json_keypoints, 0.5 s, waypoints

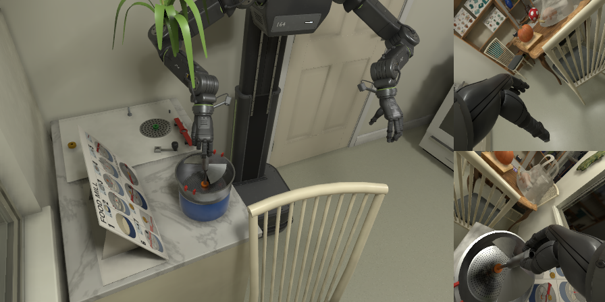R 466 -446 245, 0 -3 -100, 97 -25 1, 12, tips 13 26 105, 20 50 105, 4 52 106, -9 36 47, -18 35 42. L 533 159 256, 0 0 -100, -100 0 0, 81, tips 13 10 103, 18 -89 104, 3 -89 105, -11 -90 102, -24 -88 86. Base. Camera 1179 -667 898, -70 28 -65, 33 94 6
{"right": {"points": [466.0, -441.5, 364.5, 450.4, -441.7, 244.4, 481.7, -449.6, 244.7], "thumb": [12.5, 26.1, 104.6], "index": [20.2, 49.6, 104.7], "middle": [4.3, 52.3, 106.0], "ring": [-8.7, 36.0, 46.7], "little": [-18.2, 35.0, 42.4]}, "left": {"points": [533.5, 158.7, 376.2, 483.0, 158.8, 256.3, 583.6, 158.8, 256.1], "thumb": [12.6, 10.3, 103.3], "index": [17.8, -89.0, 104.3], "middle": [3.3, -89.5, 105.3], "ring": [-10.6, -90.1, 102.1], "little": [-23.7, -87.8, 85.8]}, "base": [0.0, 0.0, 0.000]}

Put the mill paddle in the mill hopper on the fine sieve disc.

{"right": {"points": [465.1, -441.7, 293.5, 455.4, -443.2, 173.5, 475.2, -448.2, 173.6], "thumb": [13.9, 48.6, 96.1], "index": [18.1, 41.2, 101.7], "middle": [4.7, 39.2, 100.1], "ring": [-8.8, 36.2, 46.4], "little": [-17.9, 35.0, 42.5]}, "left": {"points": [533.1, 158.7, 376.3, 482.8, 158.8, 256.3, 583.4, 158.8, 256.3]}}
